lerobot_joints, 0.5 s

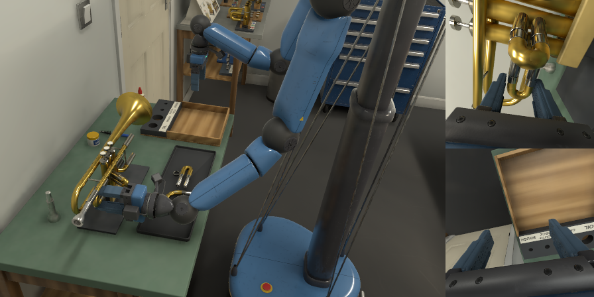R joints 2 10 103 0 -113 -2, 486 -225 142, 0 0 -100, 0 100 0, 94. L joints 38 7 58 124 -41 -39, 577 451 102, 100 8 1, 1 -4 -100, 45. Torso joints 763. Base. Camera 155 1152 826, 12 -81 -57, -98 -20 7
{"right_j1.pos": 1.5, "right_j2.pos": 9.9, "right_j3.pos": 102.9, "right_j4.pos": 0.0, "right_j5.pos": -112.8, "right_j6.pos": -1.5, "right_grip.pos": 100, "left_j1.pos": 38.2, "left_j2.pos": 6.6, "left_j3.pos": 58.0, "left_j4.pos": 123.6, "left_j5.pos": -41.4, "left_j6.pos": -39.0, "left_grip.pos": 48, "t1.pos": 763.1, "forward.pos": 0.0, "left.pos": 0.0, "turn_left.pos": 0.0}

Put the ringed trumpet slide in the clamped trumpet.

{"right_j1.pos": 1.6, "right_j2.pos": 9.8, "right_j3.pos": 103.1, "right_j4.pos": 0.0, "right_j5.pos": -112.9, "right_j6.pos": -1.6, "right_grip.pos": 100, "left_j1.pos": 41.7, "left_j2.pos": 3.5, "left_j3.pos": 61.7, "left_j4.pos": 119.1, "left_j5.pos": -44.8, "left_j6.pos": -35.8, "left_grip.pos": 58, "t1.pos": 763.1, "forward.pos": 0.0, "left.pos": -0.1, "turn_left.pos": -0.1}
